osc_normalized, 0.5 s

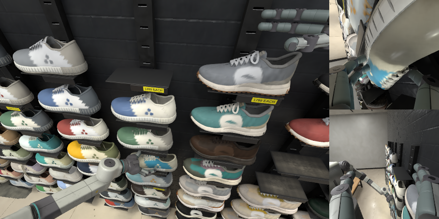R 415 -124 1537, 2 100 -7, 100 -2 0, 126, tips 0 -75 146, 12 74 147, -12 74 147. L 531 168 870, 60 -63 -49, 80 45 41, 74, tips 0 48 145, 12 -47 147, -12 -38 146. Camera 81 15 1613, 75 14 -64, 18 -98 0

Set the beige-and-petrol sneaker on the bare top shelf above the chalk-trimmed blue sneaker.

[0.000, 0.000, 0.000, 0.000, 0.000, 0.000, -1.00, 0.000, 0.000, 0.000, 0.000, 0.000, 0.000, 0.000, 0.000, 0.000, -0.036, -0.014, 0.000, -0.008, 0.000, 0.338, 0.06, 0.000, 0.009, 0.006, 0.000, -0.009, 0.000, 0.000, -0.010, 0.000]
